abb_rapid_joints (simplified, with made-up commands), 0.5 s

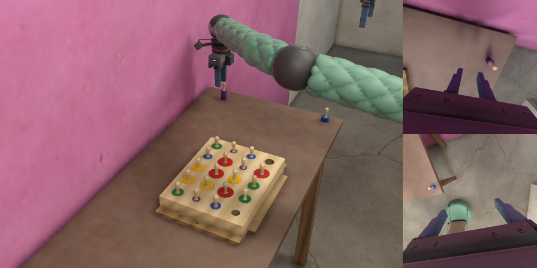R joints 106 59 -83 119 -73 103 -126, 635 -277 317, 0 0 -100, 14 -99 0, 110. L joints 102 19 -112 60 109 -80 46, 1007 105 117, 0 0 -100, 14 -99 0, 34. Torso joints 525. Camera 158 1380 942, 49 -66 -57, -81 -59 -1
T_ROB_R: MoveAbsJ [105.7,58.9,-82.9,118.8,-73.0,103.5,-125.5], v10, fine, tool0;
T_ROB_R: g_MoveTo 110.0;
T_ROB_L: MoveAbsJ [101.9,18.6,-112.0,60.3,108.7,-80.1,45.8], v10, fine, tool0;
T_ROB_L: g_MoveTo 33.6;
Set_torso [524.6];

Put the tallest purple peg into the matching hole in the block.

T_ROB_R: MoveAbsJ [105.7,58.8,-82.9,118.9,-73.0,103.5,-125.3], v10, fine, tool0;
T_ROB_L: MoveAbsJ [98.7,11.1,-110.8,50.8,108.5,-80.5,44.4], v150, fine, tool0;
